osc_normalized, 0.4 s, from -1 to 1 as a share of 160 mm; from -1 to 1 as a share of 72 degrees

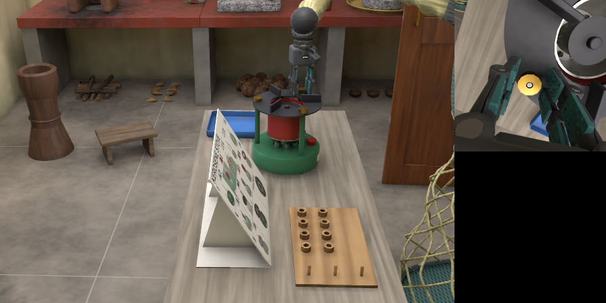R 590 -307 236, 0 0 -100, 100 -2 0, 38. Camera 1159 1412 943, -16 -87 -47, -98 19 -2

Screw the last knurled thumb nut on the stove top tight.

[0.009, 0.005, 0.318, 0.001, -0.001, -0.008, 0.33]
